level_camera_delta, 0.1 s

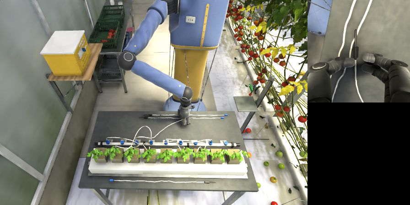R 183 1269 868, -1 100 0, 29 0 -96, 17, tips 0 -21 159, 15 19 160, -15 19 160. Base. Camera 2056, -3 77 64, 100 4 0

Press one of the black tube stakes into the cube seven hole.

R504502489500500500499t500500500i500500499m500500499
